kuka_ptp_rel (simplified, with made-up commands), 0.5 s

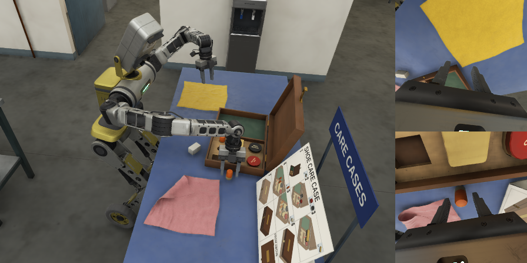R joints 106 22 -121 55 100 -85 110, 596 -263 39, 5 -29 -95, 99 16 0, 53. L joints 123 68 -95 121 110 -94 21, 363 247 162, 16 -11 -98, 56 83 0, 50. Torso joints 280. Base. Camera 663 -1137 1037, -18 73 -66, 96 27 3

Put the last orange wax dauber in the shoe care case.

R: PTP_REL {A1 1.07, A2 0.05, A3 0.61, A4 -0.19, A5 0.12, A6 -1.39, A7 -0.47}
R: GRIP(0.0)
